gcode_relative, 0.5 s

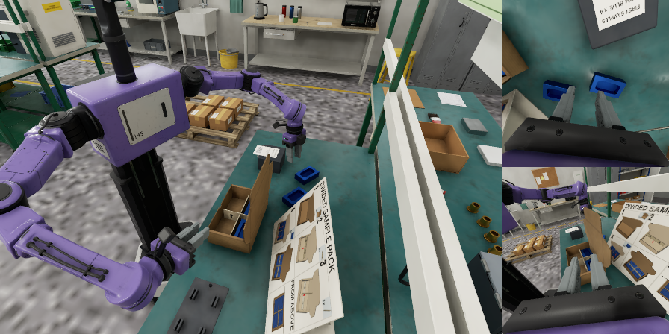R 548 -180 256, -12 96 -26, 99 13 0, 22. L 511 388 142, 11 -2 -99, 17 99 0, 39. Base. Camera 916 -433 820, -48 61 -63, 79 61 0

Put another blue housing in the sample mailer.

T2 G91 G1 X28.2 Y40.3 Z-32.1 A0.0 B-0.2 C-3.6 S39.5
